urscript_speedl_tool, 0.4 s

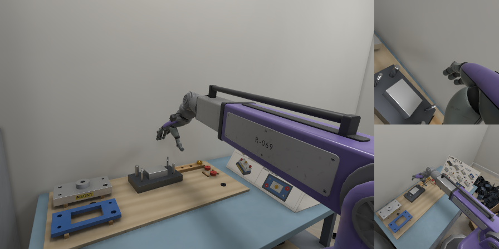R -65 287 835, -2 100 3, -71 -4 71, 93, tips 15 -31 110, 21 121 107, 4 124 110, -13 121 109, -29 115 88. Base. Camera 473, 1 23 97, 100 -4 0

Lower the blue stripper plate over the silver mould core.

speedl(in_tool([0.150, -0.004, 0.066, 0.00, 0.05, -1.16]), a=5)
rq_move(0)
set_thumb([0.000, 0.010, 0.007])
set_index([0.000, -0.012, 0.008])
set_middle([0.000, -0.015, 0.010])
set_ring([0.000, -0.005, 0.004])
set_little([-0.001, -0.006, 0.004])
set_base([0.000, 0.000, 0.000])
